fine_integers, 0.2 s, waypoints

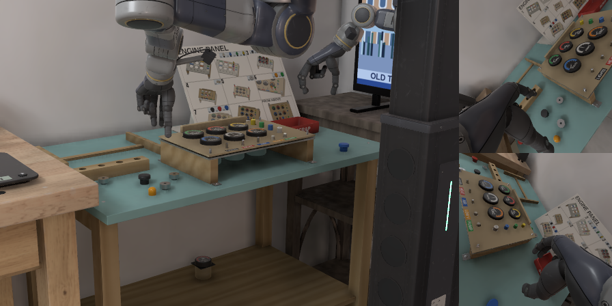R 452 -268 173, 0 0 -100, 79 62 0, 62, tips 15 8 124, 24 85 125, 6 85 125, -10 40 66, -21 39 60. L 399 280 152, 0 0 -100, -94 34 0, 96, tips 15 13 123, 24 -101 126, 6 -106 125, -10 -40 66, -21 -39 59. Base. Camera -844 1020 500, 77 -58 -27, -60 -80 1
45218,-26813,17287,13714,28238,-15,6232,1478,799,12442,2417,8549,12510,641,8513,12538,-1004,4039,6591,-2120,3914,5975,39871,28034,15159,-18070,25668,-3,9600,1549,1264,12289,2368,-10143,12567,616,-10638,12515,-1005,-4004,6641,-2149,-3908,5944,0,0,0

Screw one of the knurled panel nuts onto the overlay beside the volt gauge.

45903,-26608,17037,13711,28233,-6,5213,1478,1599,12442,2417,7649,12510,641,7713,12538,-1027,4101,6539,-2084,3920,5985,39739,27981,14219,-18065,25664,-9,9289,1549,464,12489,2368,-9543,12567,616,-9738,12515,-1032,-4020,6648,-2069,-3928,5916,8,0,-1
